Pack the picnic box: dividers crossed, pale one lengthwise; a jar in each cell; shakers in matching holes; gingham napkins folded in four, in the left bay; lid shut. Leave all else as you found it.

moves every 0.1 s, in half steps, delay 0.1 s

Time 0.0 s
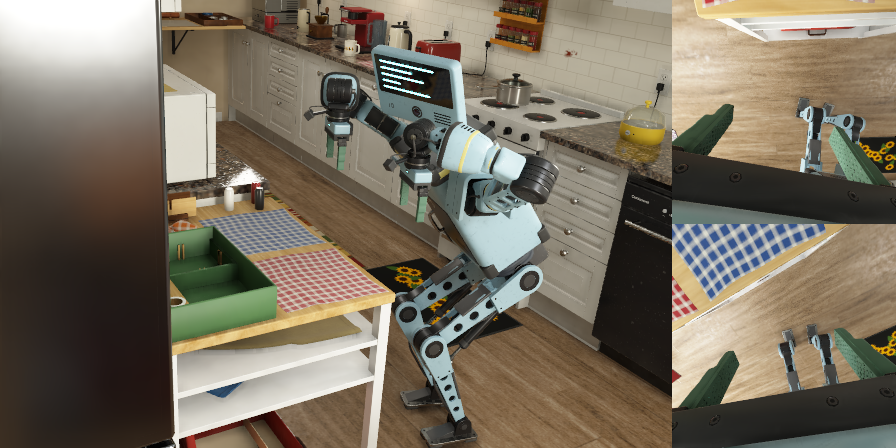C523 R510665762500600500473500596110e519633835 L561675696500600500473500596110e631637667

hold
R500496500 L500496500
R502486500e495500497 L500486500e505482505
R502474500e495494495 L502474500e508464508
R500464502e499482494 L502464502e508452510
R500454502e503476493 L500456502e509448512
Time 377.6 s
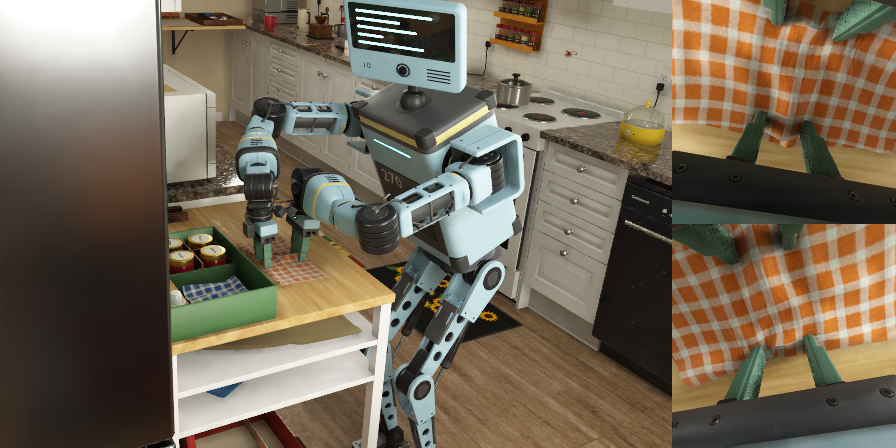C523 R465711680507600504547500412043e459631751 L487711691493600495452500588040e534660630

R502506500500500498500
R502506500500500498495 L500506500500500500495
hold
R500508500500500498497
hold
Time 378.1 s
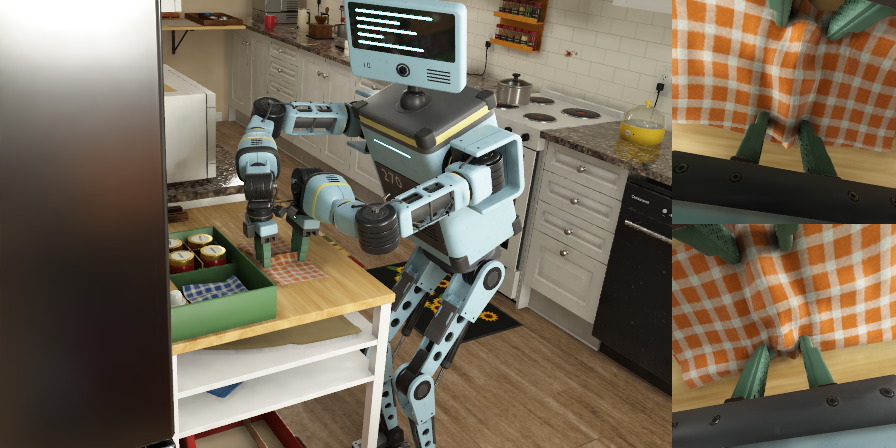C523 R465711680508600504547500412036e459631751 L487711691492600495452500588035e534660630

R500506500500500500497 L500506500500500500495
hold
R500506500500500498495 L500506498500500500494
hold
hold
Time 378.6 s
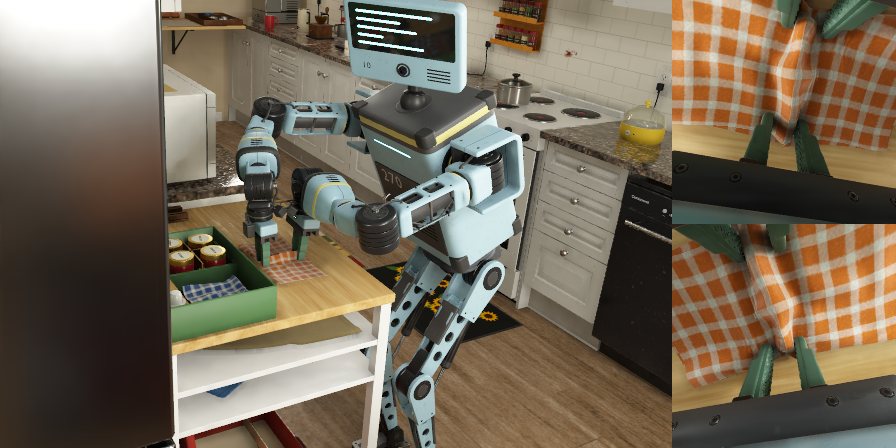C523 R465711680508600504547500412026e459631751 L487711691492600495452500588024e534660630

R500508500500500500500
L500508500
hold
hold
R500506500 L500506498
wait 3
R500508500
L500508500
hold
hold
R500506500500500498497
R500508500500500498490 L500506500
hold
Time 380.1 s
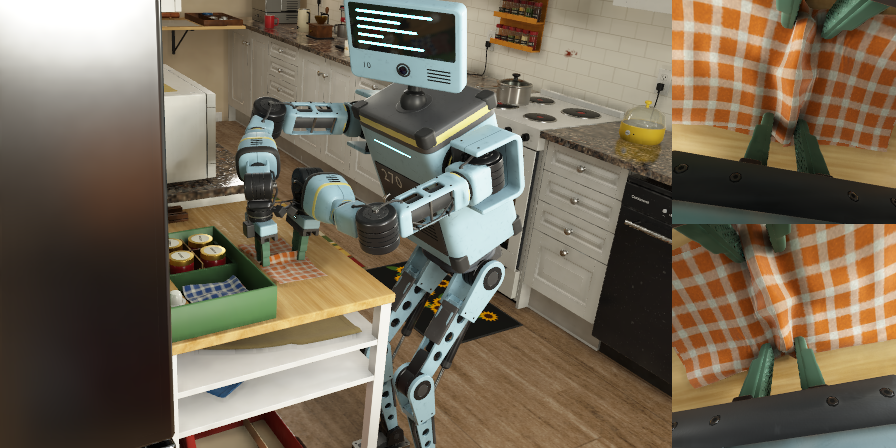C523 R465711680508600504547500412023e459631751 L487711691492600495452500588024e534660630

R502506500500500500509
hold
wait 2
R498508502 L500508498
hold
L500506500
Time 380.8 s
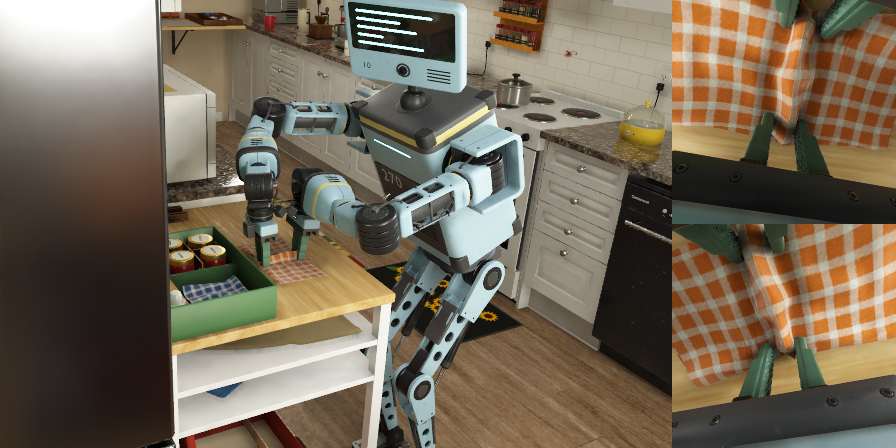C523 R465711680508600504547500412025e459631751 L487711691492600495452500588024e534660630

hold
R498508502500500500495 L500508498500500500495
hold
R500506500 L500506500
R500506500502500498500
R500508500
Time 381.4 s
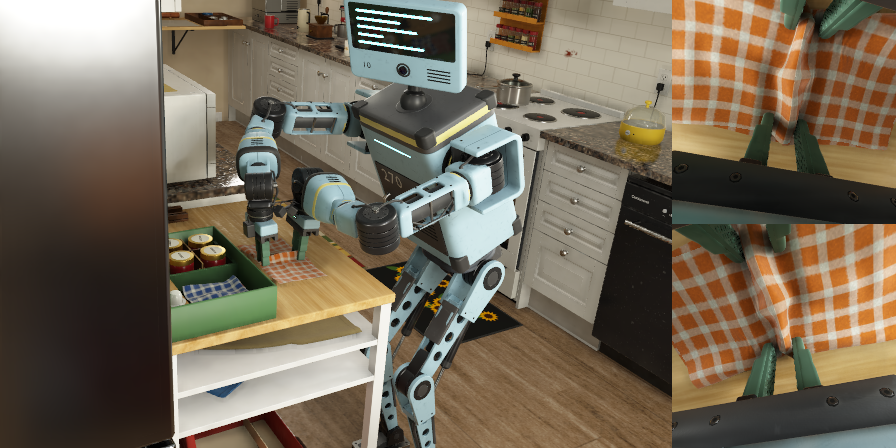C523 R465711680507600503547500412020e459631751 L487711691492600495452500588024e534660630

hold
R500508500500500500494 L500508498502500500495
hold
R500506500
L500506500
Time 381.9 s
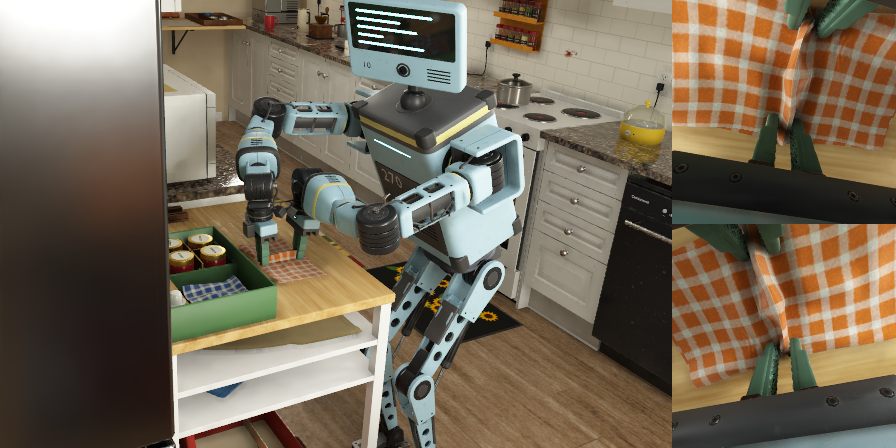C523 R465711680507600504547500412015e459631751 L487711691492600496452500588015e534660630

R500508500500500498495 L500506500500500500495
hold
R500508500500500500497 L500506500500500500497
R500506500
L500508500500502498495
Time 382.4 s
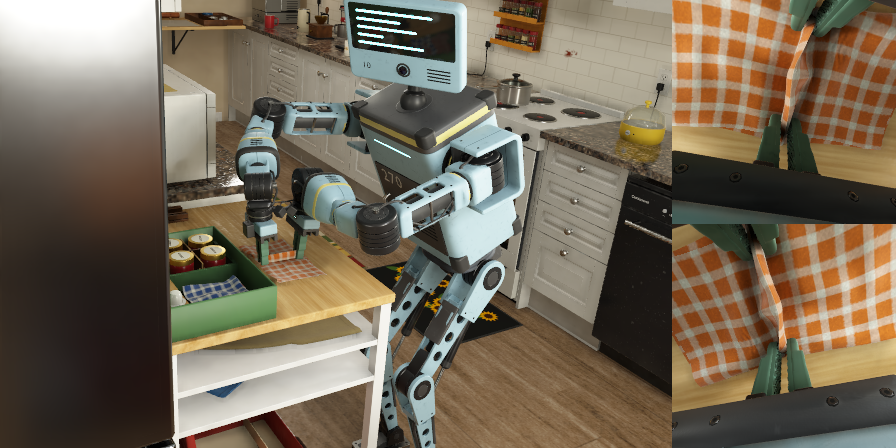C523 R465711680508600504547500412009e459631751 L487711691492600496452500588009e534660630

R500508502 L500508500500502498495
L502506500500500500500
hold
hold
hold
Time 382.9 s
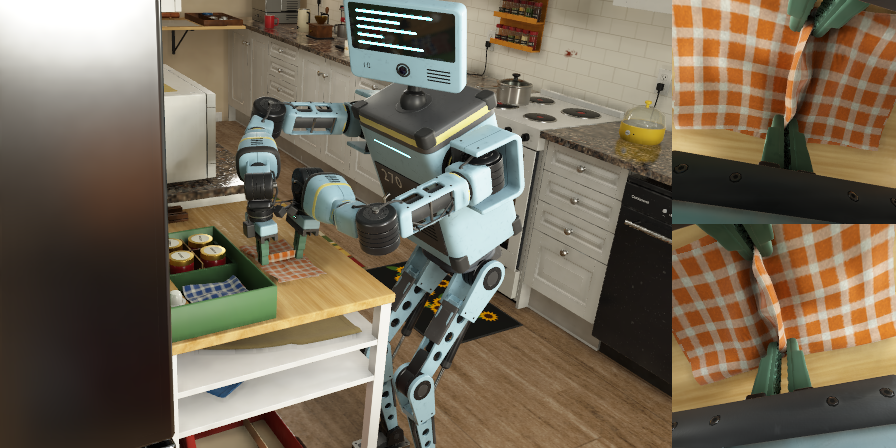C523 R465711680507600504547500412009e459631751 L486711691491600496453500588003e534660630

R500506500 L502508500
hold
hold
R500508502
L502506500
hold
hold
hold
L502508500
R500506500
hold
R500508502 L502506500
hold
hold
hold
L502508500
hold
R500506500
hold
R500508500 L502506500
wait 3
L502508500
hold
hold
R500506502
L502506500
R500508500
hold
hold
L500508500
hold
hold
L502506500
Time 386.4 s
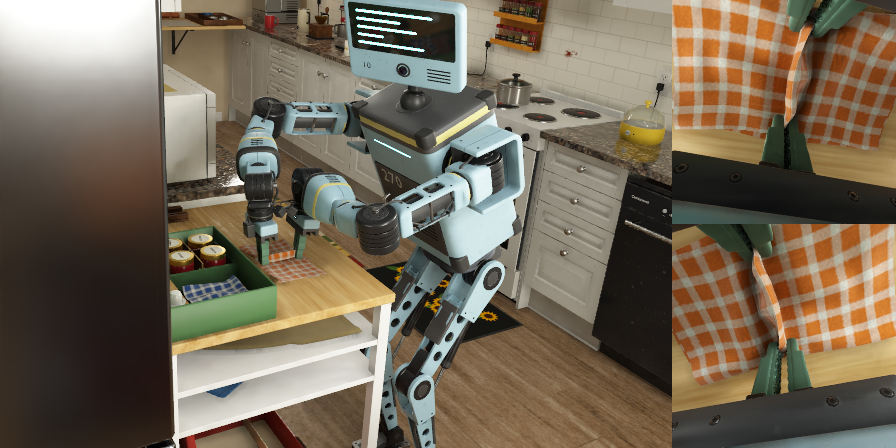C523 R465711680507600504547500412009e459631751 L486711691492600496453500588003e534660630

hold
R500506500
hold
L502508500
hold
R500508500
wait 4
L502506500
hold
R500506500
L502508500
hold
hold
R500508500
hold
hold
R500506500500498498504 L502506500500500498506
R500504502 L502504500
R498504502
L500504500500500500497
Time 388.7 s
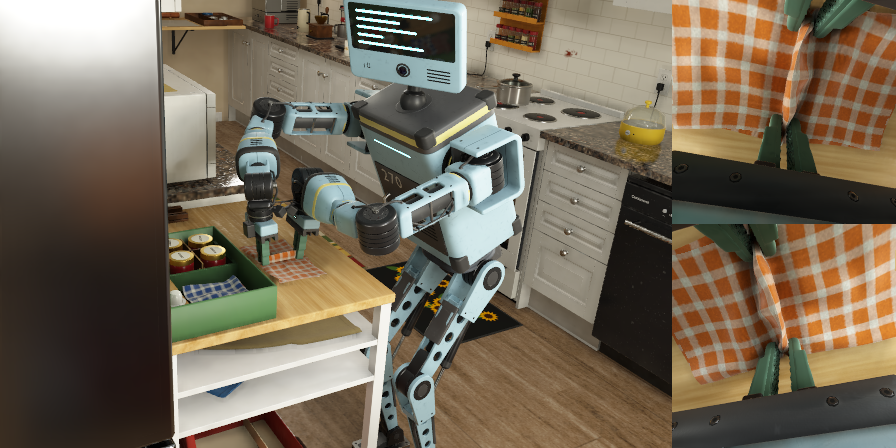C523 R466711680508600504547499412013e459631751 L487711691492600495452500588008e534660630

R498504500500500500494
R498504500500500500494
R500504502500502500495
hold
R498504500502500500500
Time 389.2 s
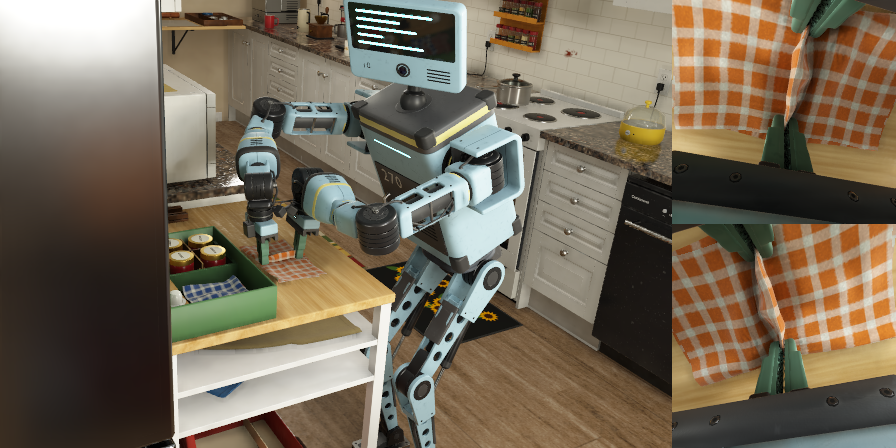C523 R466711680508600503547499412003e459631752 L486711691492600495452500588003e534660630

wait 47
L500502500
R498502500
L500500500
hold
hold
L502502500500500500506
hold
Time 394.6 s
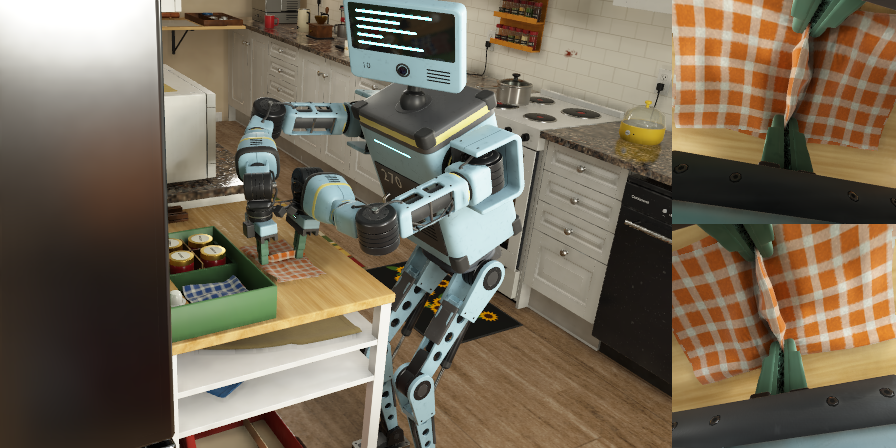C523 R465711680508600504547500412003e459631751 L486711690492600495452500588003e534660630

hold
L500500500500500498497
hold
L498502500500500500506
hold
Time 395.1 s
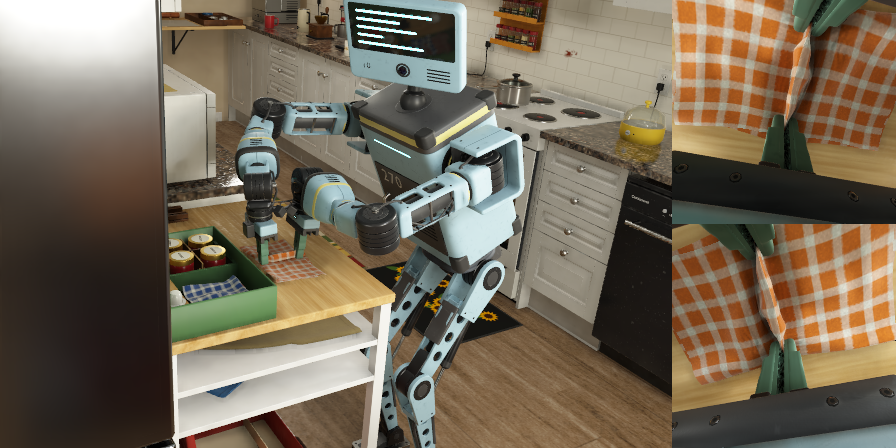C523 R465711680508600504547500412003e459631751 L487711690492600495452501588003e534660630

L500500500500500500497
hold
L500502500502500500506
hold
L500500500500500500500
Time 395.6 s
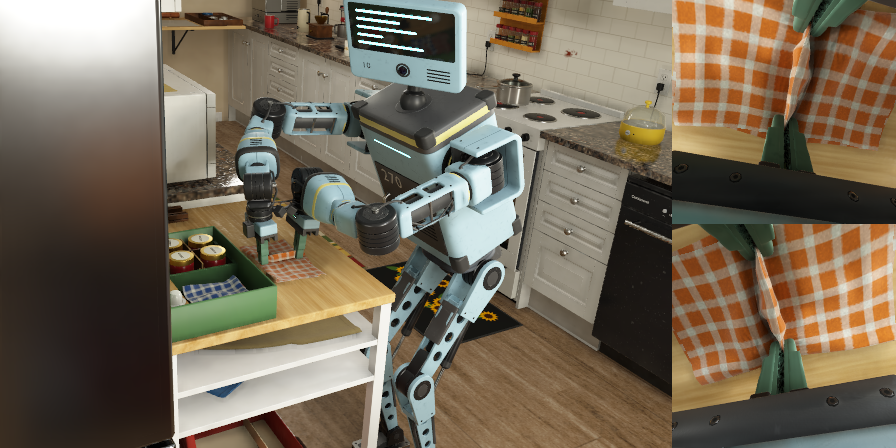C523 R465711680508600504547500412003e459631751 L487711691492600496452500588007e534660630

L500500500500500500497
hold
L500502500500500500505
hold
hold
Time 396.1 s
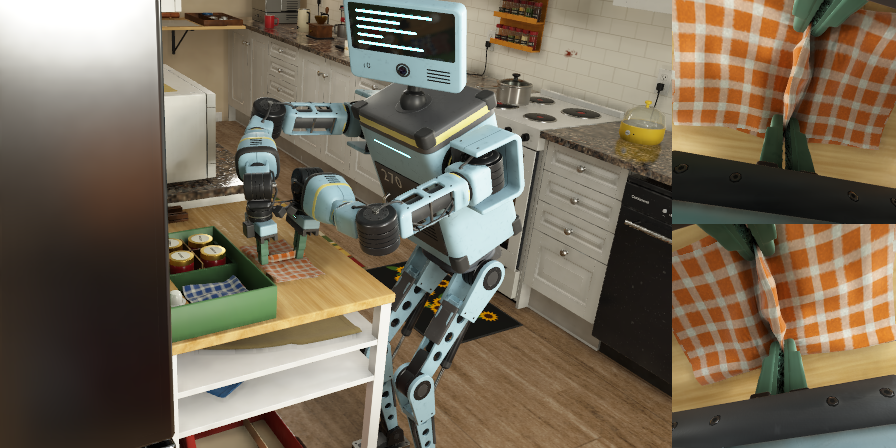C523 R465711680508600504547500412003e459631751 L487711690492600496452500588006e534660630

L500500500500500500495
hold
hold
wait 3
R500500500500500500505
hold
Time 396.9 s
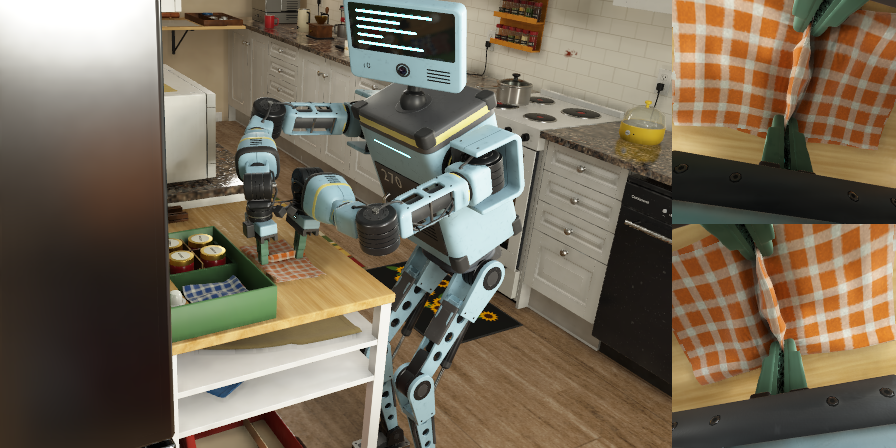C523 R465711680508600504547500412003e459631751 L487711691492600496452500588002e534660630

hold
hold
R500500500500500500495
hold
hold
hold
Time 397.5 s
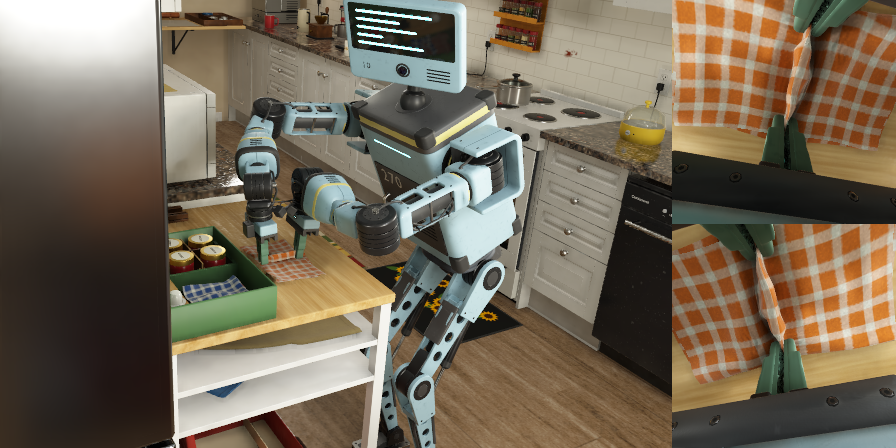C523 R465710680508600504547500412003e459631751 L487711691492600496452500588002e534660630

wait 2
R500498500 L500500500
R500496500 L500496500
R500492500 L500490500
R500486500 L500486500
R500480500 L500480500
R500476500498500500500 L500476500
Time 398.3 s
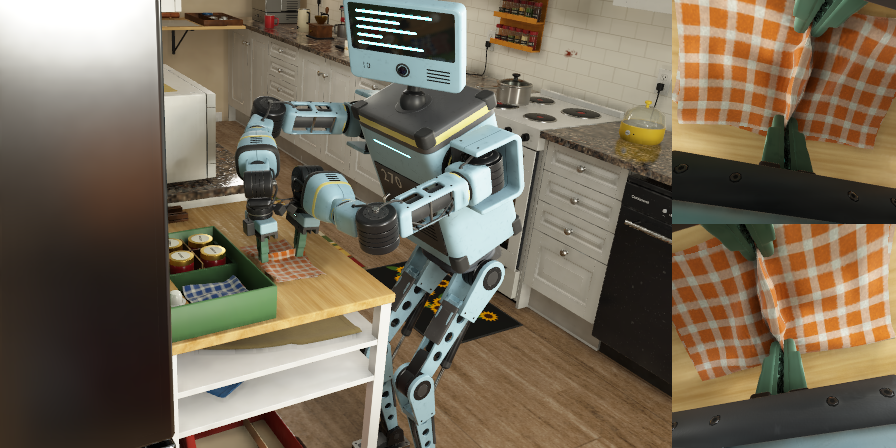C523 R466709680508600504547500412003e459630752 L487709690492600496452500588002e534659630

R500474500 L500476500
R500476500 L500476500500500498500
R500480500 L500480500
R500484500 L500484500
R500488500 L502490500
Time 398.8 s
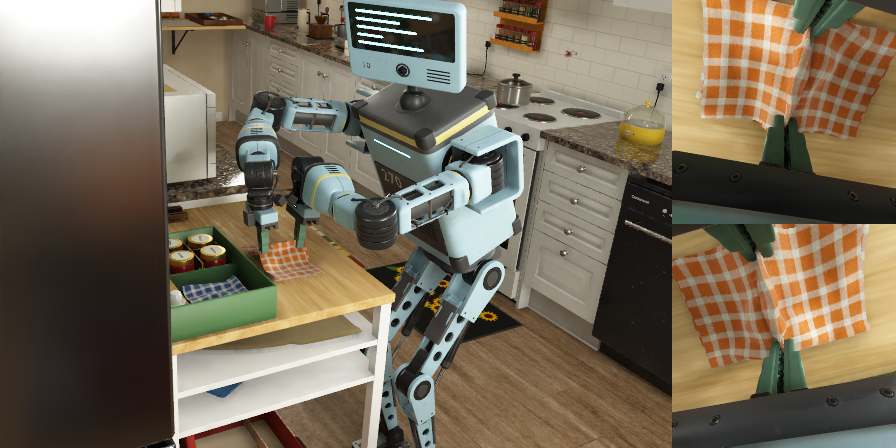C523 R466702680508600503547499412003e459626753 L486703691493600496452500588002e533656630

R500494500 L500494500
R500498500
hold
hold
R500494500 L500494500
R500488500 L502486500
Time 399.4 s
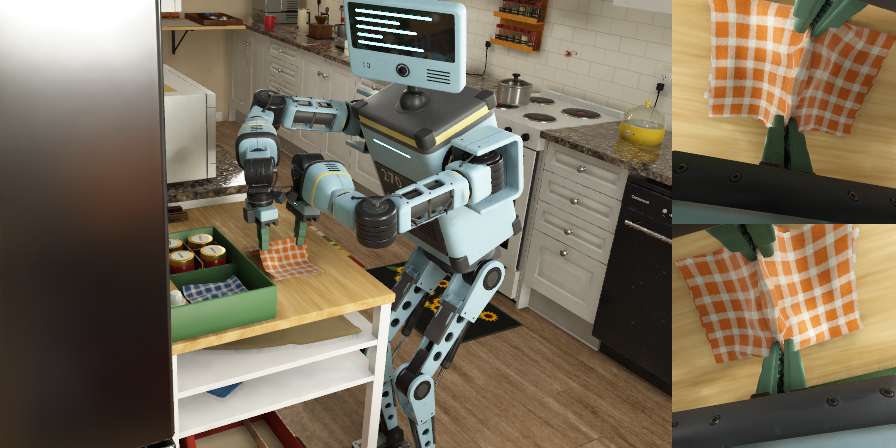C523 R466701680508600503547499412003e459626753 L486701691493600496452500588002e533656630

R500476500 L502474500498500500500
R500464500 L500464498e495474497
R500450500502500500500 L500450500498502500500e492446493
R500442500 L502440498e494438493
R502440498502500500500 L502436491e500450492
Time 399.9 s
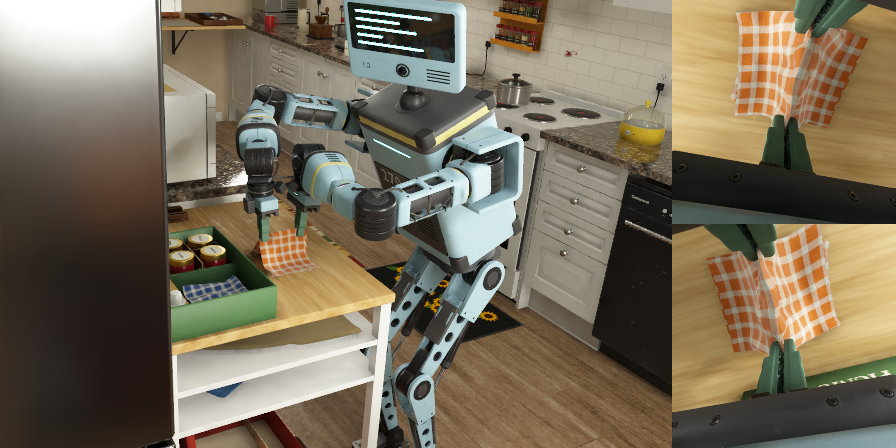C523 R465692680508600504547499412003e459621754 L487693690492600495453501588002e532649629

R501442496502502500500 L502440483500502502500e507448484
R501454494500510498500 L504454479498512500500e510446481
R501464494498520498500 L504464481496520499500e511458485
R501470494498526500500 L502472481496524499500
R501472494498528498500 L503476477496528499500
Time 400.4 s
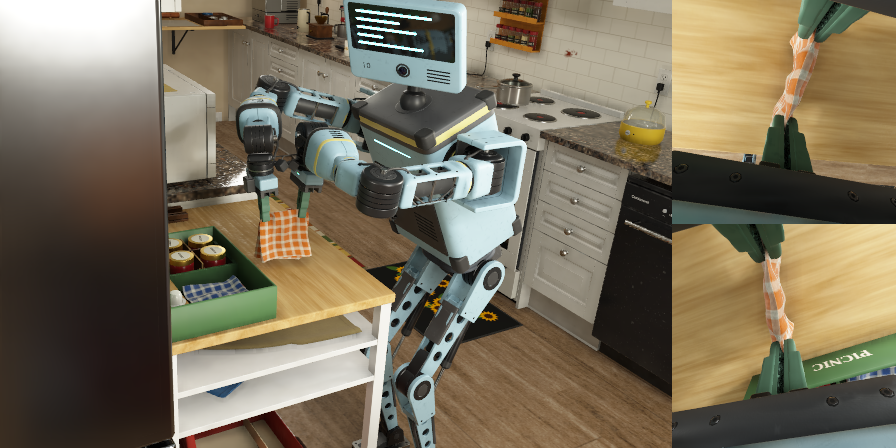C523 R466678679509600503540499408003e461615754 L487678686491599494460502592002e533635626

R502474491496528499500 L504476472496528499500
R500472492496528501500 L504474471496528501500
R500474492496528499500 L504474471496528501500
R500474492496528499500 L505474468496528499500e520472479
R500476490496528499500 L503474469496528499500e524460478
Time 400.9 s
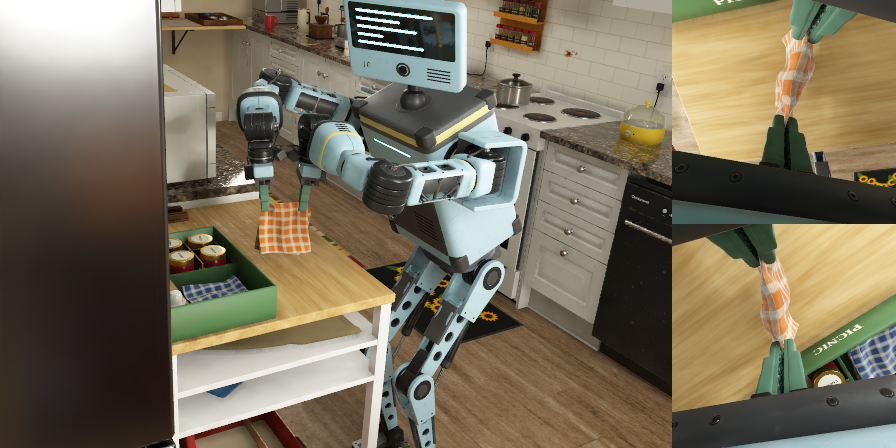C523 R466672677510600498517496402003e461610756 L488672680489599493483505598002e537631621

R502476489498528498500 L503474467496526499500e524466480
R501476487498528500500 L501474465496526499500
R501480487496526501500 L501478465496528499500
R501482487496526501500 L498480464496528499500
R499482486494528501500 L494482464494528501500
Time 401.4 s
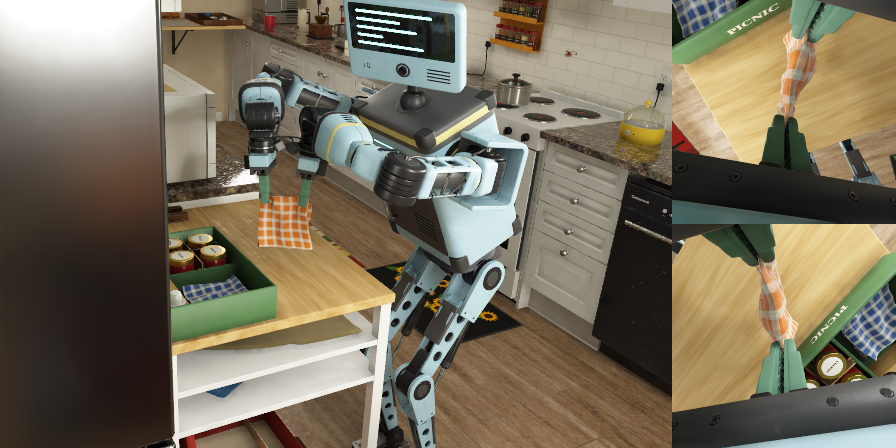C523 R466665674509599492490493401003e463607756 L489665671488599493509509599002e543624616

R499484484493528504500 L492484465493526504500
R499484486493526504500 L491486467493526504500
R500486484493526504500e511478502 L490488465493526506500
R499488484493526504500 L488490464493526506500
R499488484493526506500 L486490464493526506500
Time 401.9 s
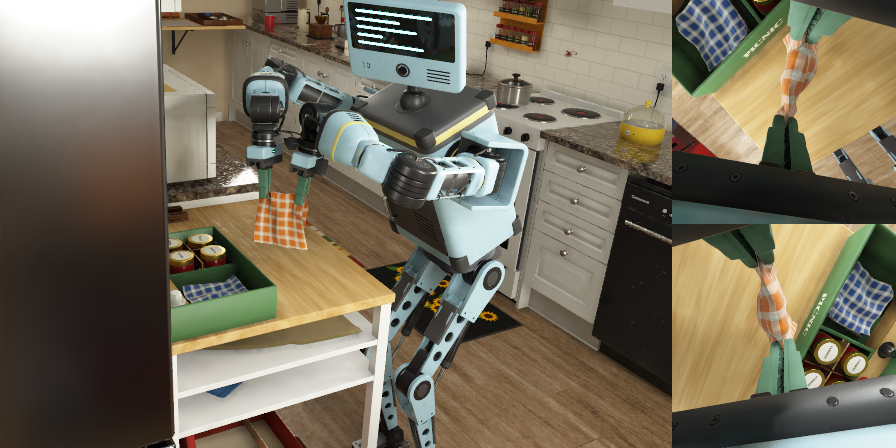C523 R466660670503599484463486408003e465602756 L487660660483598490536515592002e548623612

R498488482493526506500 L484490465493526504500
R498488480493526504500 L486490464491526504500
R497488478493526504500 L486490464491528506500
R495488477493528506500 L486488462493528506500
R492490475491528506500 L485490460493526506500
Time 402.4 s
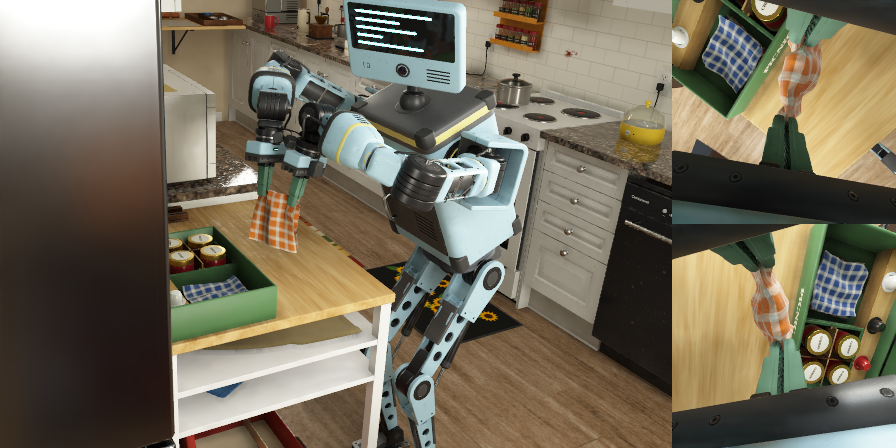C523 R465657665494597478443478421003e468598754 L483657650476596488558524578002e552623608

R491492475491526506500 L481490461493526506500
R489492476493526506500 L479492462493526506500e516498490
R487494476493526504500 L478494464493526504500e513496493
R483496477491524506500 L475494462491524506500
R476496473490516512500 L466494456488516513500
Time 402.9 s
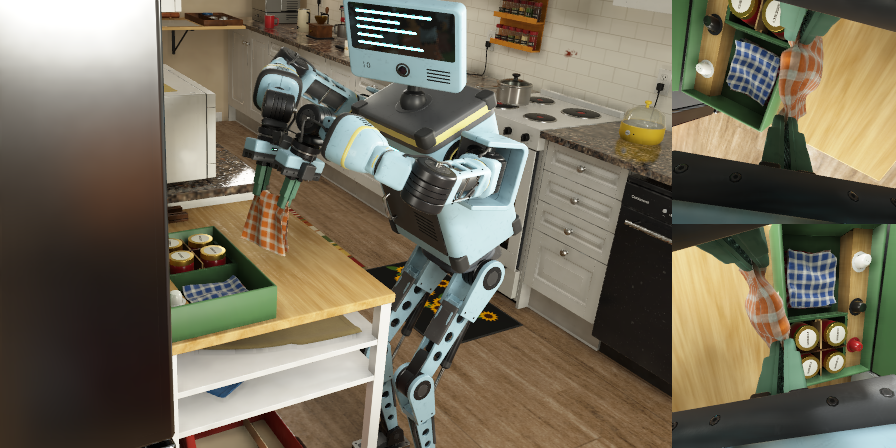C523 R462655658482595474426470440003e472595749 L478655639469594489574531560002e557623605

R470496466487510517500 L456496450488508519500e503516495
R462498459486506519500 L450500450488504519500
R456502456488502519500 L447502452488504519500
R451502455489502517500 L447500452488504519500
R449502454487504517500 L447500454490502519500
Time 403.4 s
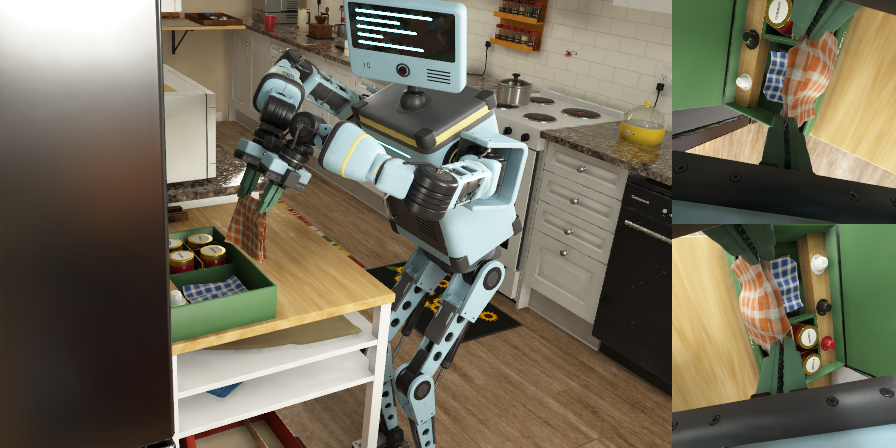C523 R453654648466588466427453451003e475595744 L466654626454587483573548548002e557627604

R451502453488504519500 L447500454490502519500
R451500453488502519500 L447500454490502519500
R451500453487502517500 L447500454490504519500
R451500455489502517500 L449500456487504517500
R459502462491502514500 L457500460489502515500e495504503
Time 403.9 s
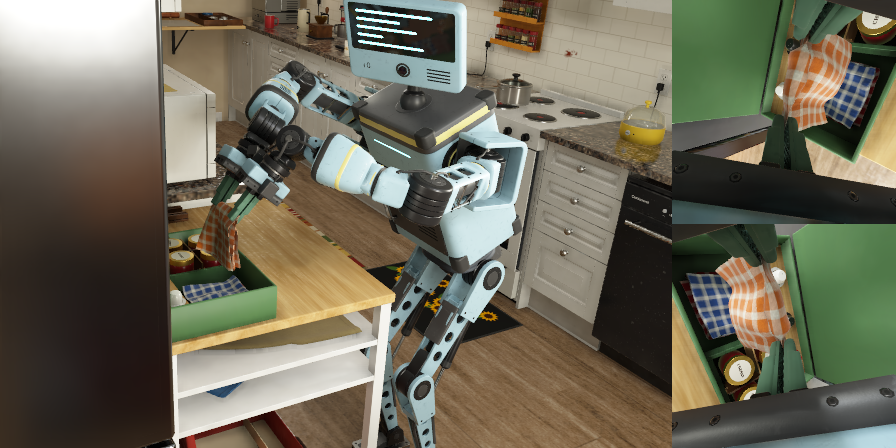C523 R439654636452577459434437459003e477602734 L451655613440576476565564541002e555630605

R469502470492502512500 L467500470493500514500
R479500480494502510500 L477498480496500509500
R489498488 L485498489497502505500
R493500495498500502500
hold
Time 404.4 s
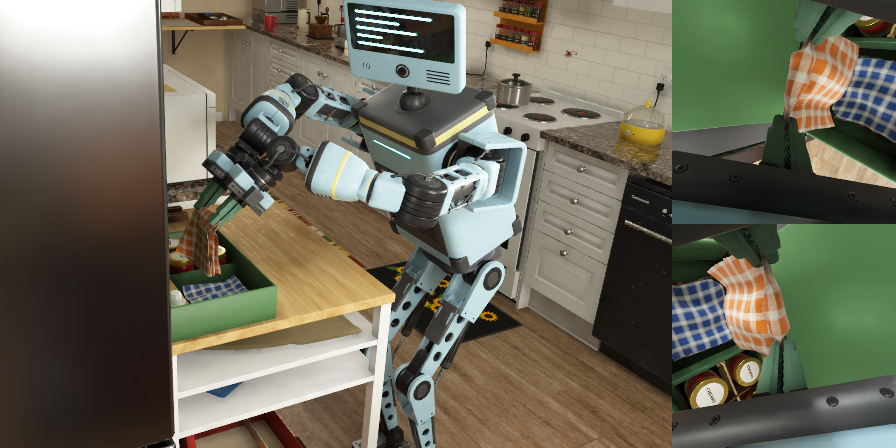C523 R432655629444570455440429464003e480608728 L443655606433569472559572535002e553632606

hold
hold
hold
hold
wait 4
R500502498 L498502498500500502500
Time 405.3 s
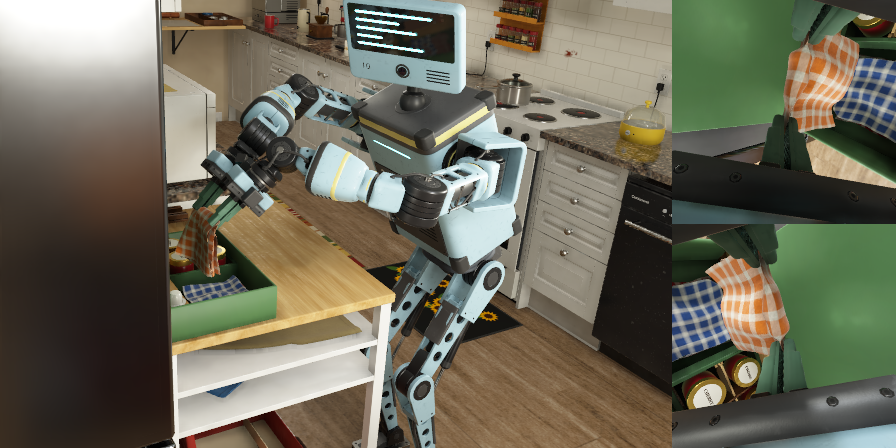C523 R431655628444569455441428464003e480609728 L443655606433568472559573535002e554632606

R497506497498500500500 L495504497
R493512495497500503500 L492510493498500502500
R488516492497500505500 L488516492497500505500
R483520489495500507500 L483522489495500507500
R481524486494502510500e496530493 L479524486496500509500
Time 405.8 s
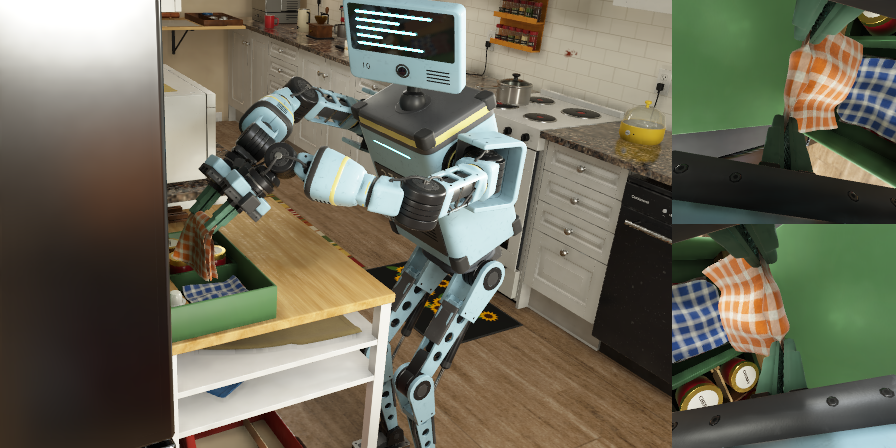C523 R429658627442567454442426465003e480610727 L441658605431566471557575534002e553633607

R479526486494500510500e492536492 L479528486496498509500
R479528486493500508500e494538493 L479528486494498510500e497514503
R479530488493500508500e492538493 L481532488493500508500e493520506
R481526490494500510500e494538493 L481524490496500509500
R486534491495500507500e496540493 L486534491497500507500
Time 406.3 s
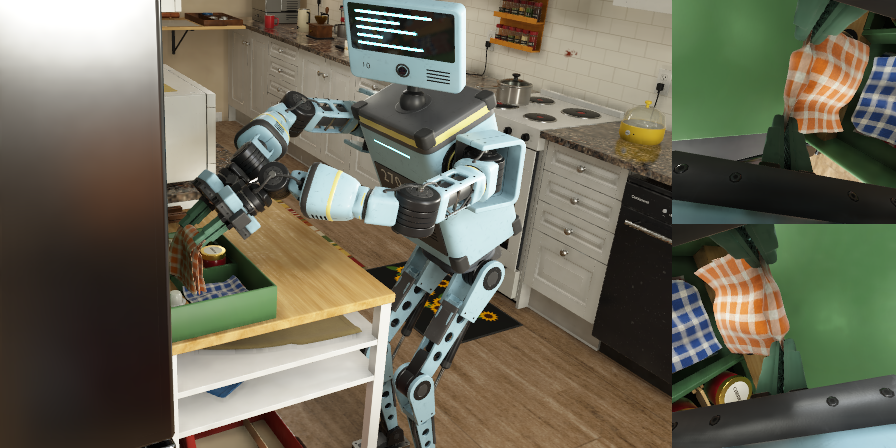C523 R424665624437559450448420470003e478620725 L435665601426559468551580531002e552638608

R488536492497500505500e499538494 L488534492497500505500
R490534494497500505500e499536494 L490534494497500505500
R493534495e499534496 L493536497
R502536502502500498500e498528498 L502536502502500498500
R514534509506500490500e493518504 L514534507506500490500
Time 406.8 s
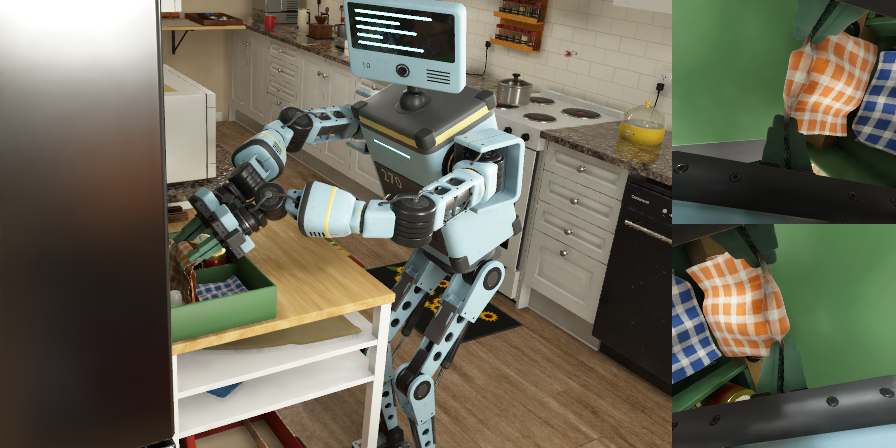C523 R421675622435556449451417471003e478630724 L433675599424556467548583529002e551644609

R524528515509500484500e492502508 L524526515511500483500
R531528520512500479500e492496508 L531528520512500479500
R531522520514500479500e493498506 L531520518512500479500
R531524518515500476500 L530526516513500477500
R529526518515500476500 L530526516515500476500
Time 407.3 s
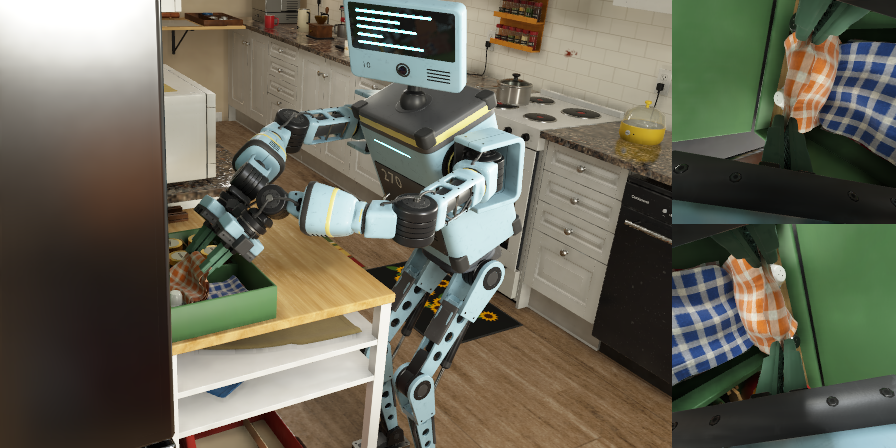C523 R427681626444569454440428465003e476632725 L439682603433569472559572536002e551644608

R529526518513500477500 L529524518513500477500
R528528516513500477500 L529526518513500477500
R526526517513500477500 L526526517513500477500
R528526516516500478500 L526526515513502477500
R528526516516500478500 L526526515515502476500
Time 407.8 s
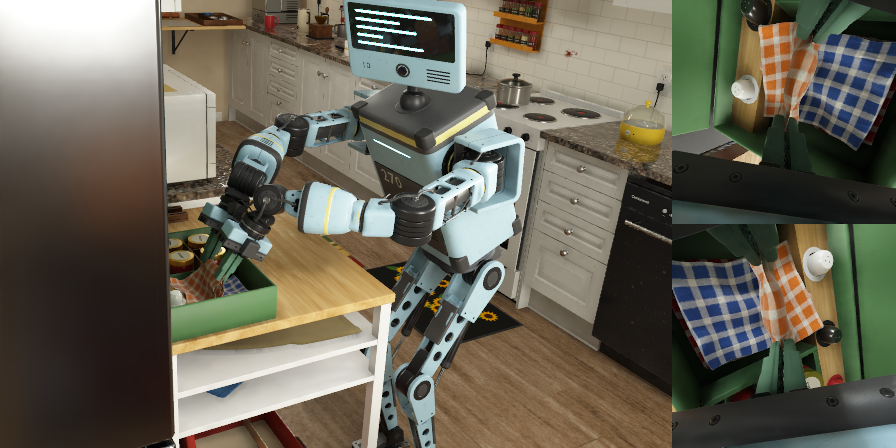C523 R436689631463586465425450456003e477634724 L447689608452586483574550545002e550644609

R528526516514500479500 L528526514513500477500
R526524517512500479500 L528526516511500477500
R526524517512502481500 L529524518512500479500
R527524519513502483500 L528524516511500483500
R526520515509500486500 L523520513509500486500
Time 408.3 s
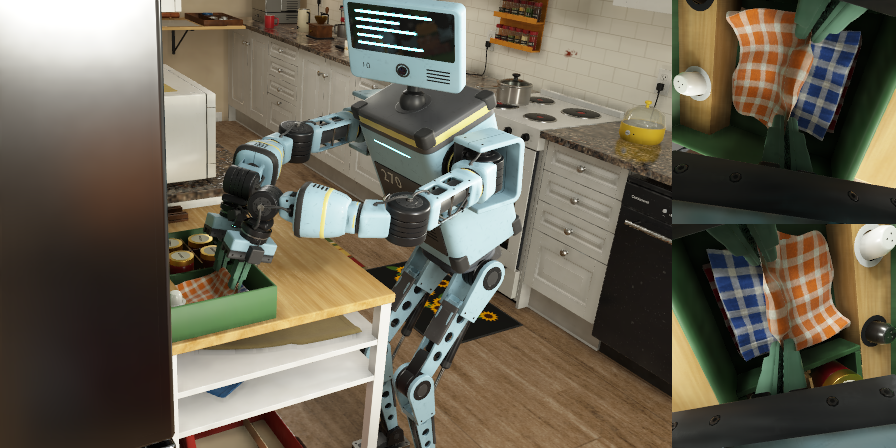C523 R443695635479595476418470452003e481638721 L454696612469595494582530549002e548645611

R521516512508500488500 L519516510508500488500
R512512510504500491500 L512510510504500491500
R507508505503500495500 L509508504
L504504501502500498500
hold
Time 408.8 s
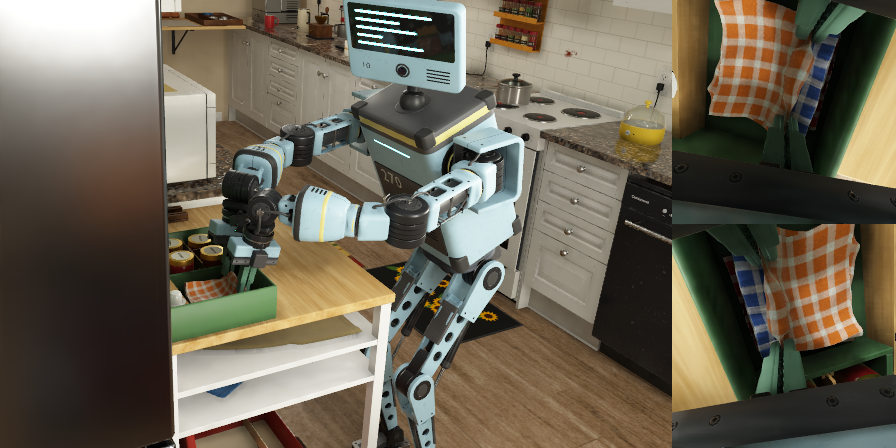C523 R447699638489598481415481450003e482640720 L459700615478598499584520550002e548647612

hold
hold
R500498500500500500519 L500500500500500500519
L500498500
hold
hold
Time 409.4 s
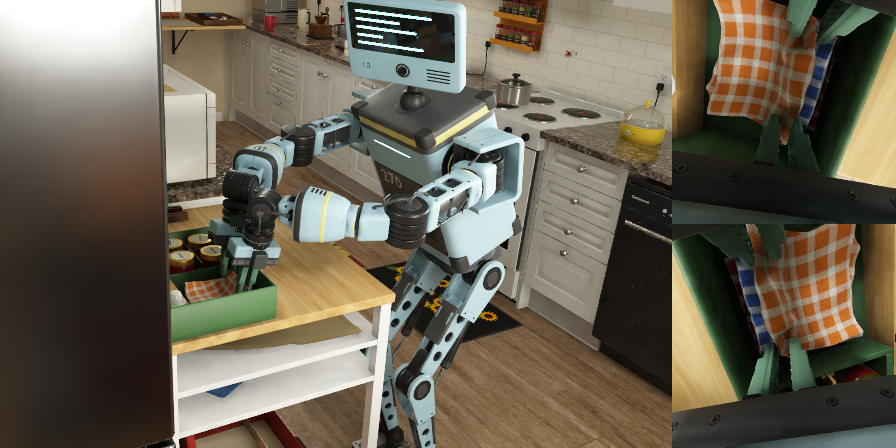C523 R447699638489598482415481450021e482640719 L459700615478598499584519550018e547647612

hold
R500498500 L500498500
R500494502 L500494500
R502486502 L502486500
R502478502 L502478502
R500472502 L502472502e501478496
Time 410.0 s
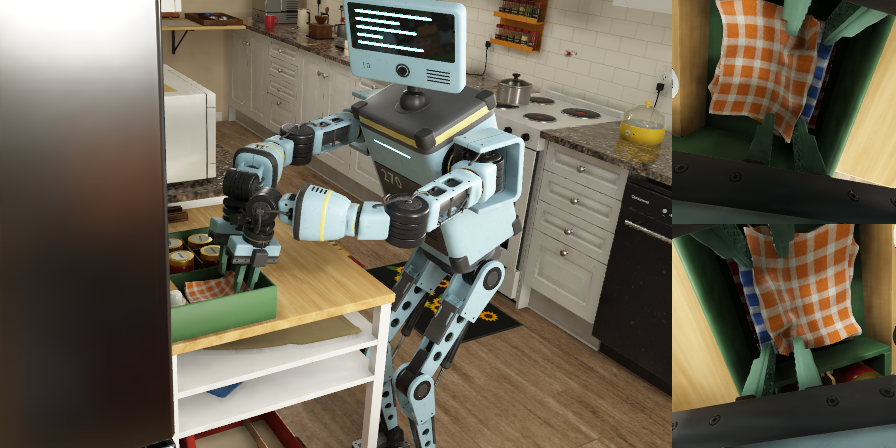C523 R448698638489598482415481450022e481639720 L459698615478598499584519550021e548646611

R500468502 L502468502
R502468500 L502468500
R502474500 L500474500
R500484498 L500484500
R498492500 L500492500
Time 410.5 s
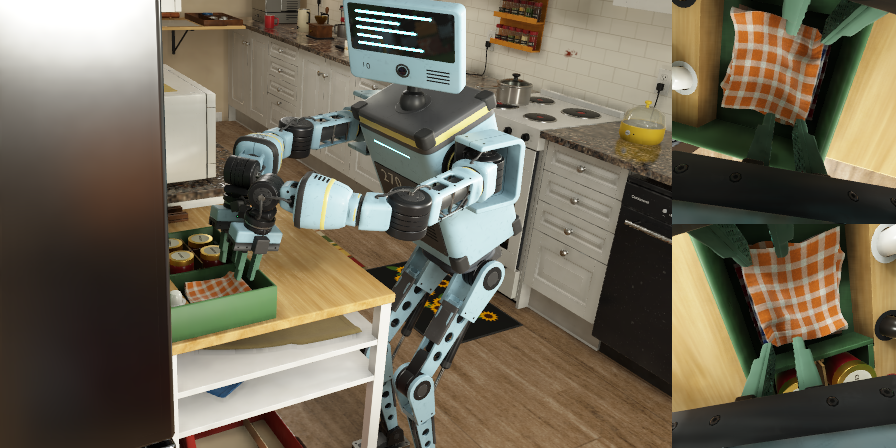C523 R448690638489598482415481450022e480634721 L460691615478598500584519551021e548641611

R500498500
hold
hold
R500494500 L500492500496498501500
R500484502500498500500 L500482498494498501500
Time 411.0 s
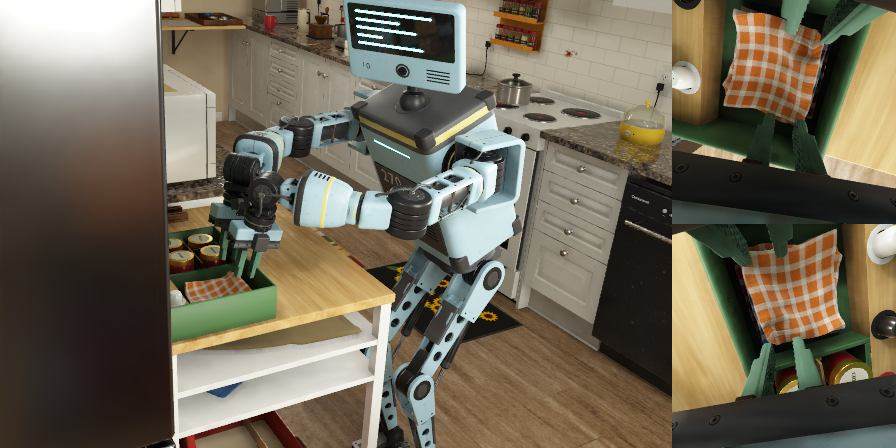C523 R448689638489598482415481450022e480634721 L460689615478598499584519551021e548641611

R503466503500496500500 L499466496491496504500
R502452508500496500500 L501452494485494507500
R504440520500496500500 L499432488483494508500
R505438532500494500500 L498420482481494508500
R507454540500490498500 L494428481482494512500
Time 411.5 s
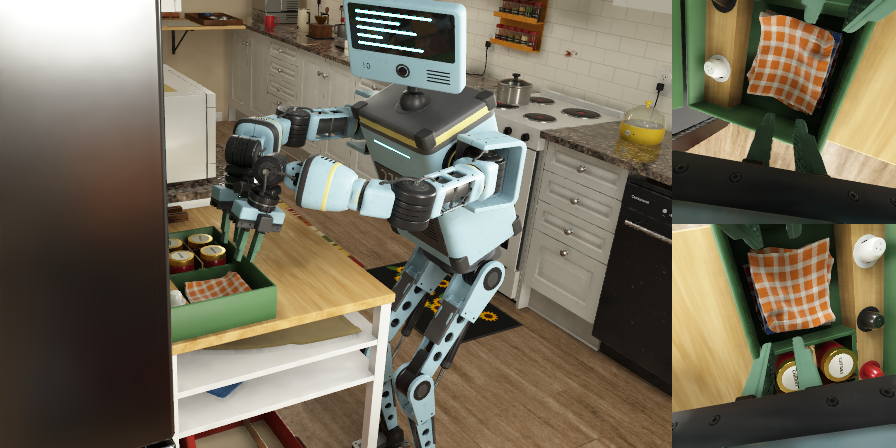C523 R449677641489598481417481447022e477628724 L459676613473595486580530551021e549635610

R507478541500486498503 L492448481481494516500
R507492540500482500500 L490464482482496520500e522484487
R507496540500480500500 L490470484480496523500e522486487
R509498549500480500500 L492470481481494525500
R509500561500480498504 L490468482481496525500
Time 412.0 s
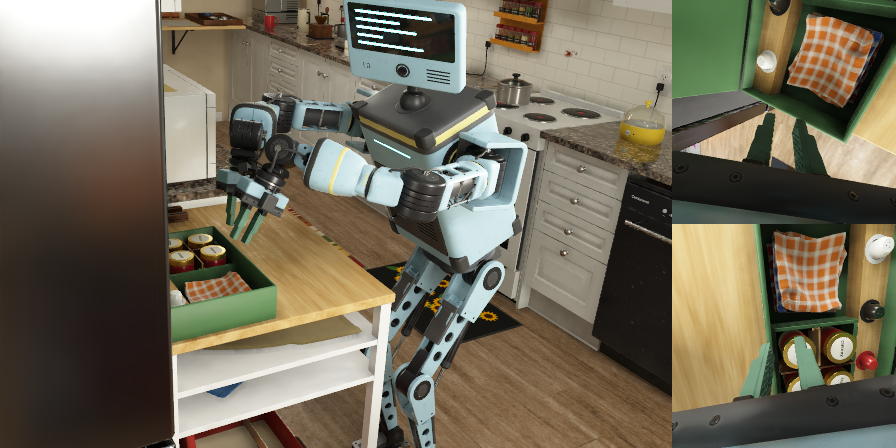C523 R451672652492598479426480435025e466623739 L457663608458585468570553548021e553629607

R509500568502480498500 L489464478480496523500
R509500568502480500500 L487458476480494523500
R510500565500480500500 L489456476481494525500
R510500565500478498503 L491456475481496525500
R511498567502478498500 L489456476481496525500
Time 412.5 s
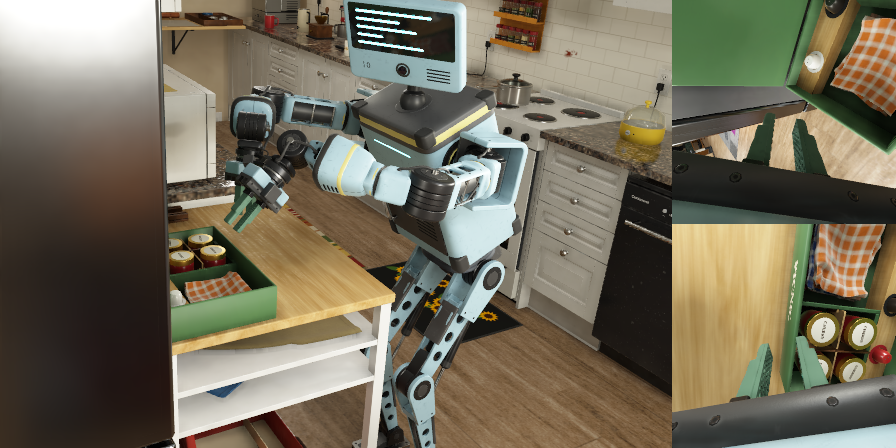C523 R454672671496597478440480422032e457623758 L454652602442566452554575539021e557628605

R511498567502480500500 L489458476480494523500
R510500565502480500500e489496564 L489456478480494523500e507492496
R510500565502480500503 L491456477481496525500e507492496
R511498567500480500500 L491454477481496525500
R510498565500480500500 L491454477481494525500
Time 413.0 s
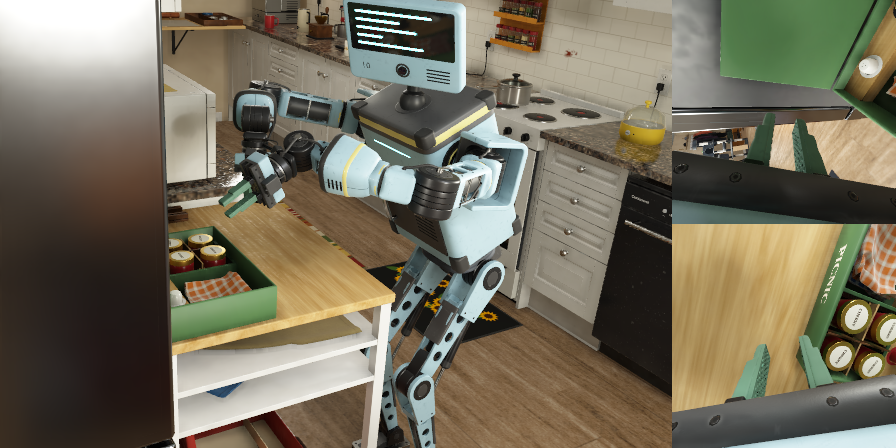C523 R457671689501598478456481412035e454623776 L451640595433542439533591525021e559626603

R511500567502480498500 L491456477481494525500
R511498567502478498504 L491456477481496525500
R508498566500478500500 L493454477480496523500
R510500563500480500500 L493456479480494523500
R510500555500484500500 L492462483484496520500
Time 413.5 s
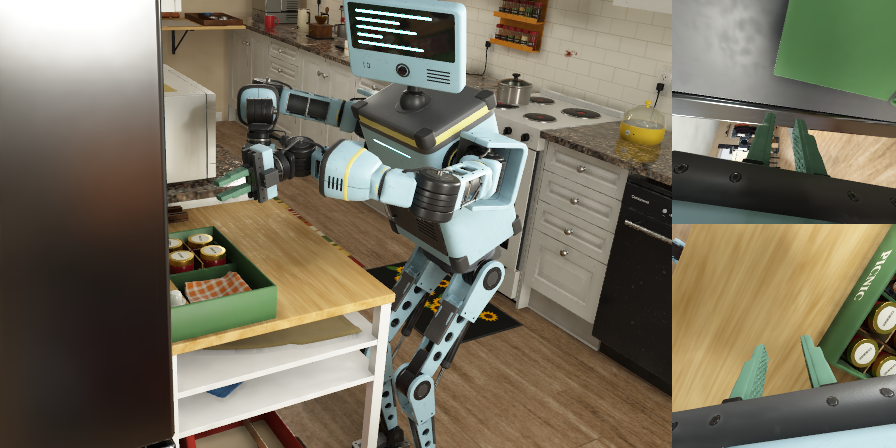C523 R460671707505598479475481405039e454625794 L449627589429514431511599509021e560627603

R506500544502488500500 L493472487487496515500
R504500530502492500500 L498480490492496512500
R503500516500494500500 L499490494495498507500
R502500508
R500500502
